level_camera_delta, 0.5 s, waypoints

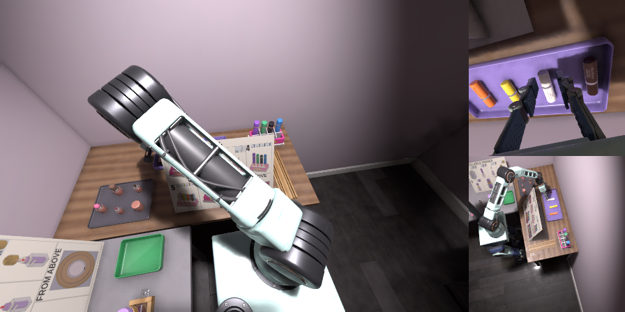R -293 672 495, 14 96 26, -98 18 -12, 36. Base. Head -10 54. Camera 735, 0 81 59, 100 0 0

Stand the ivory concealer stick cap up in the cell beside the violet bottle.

R510512504501498501491 B500500500 E500500
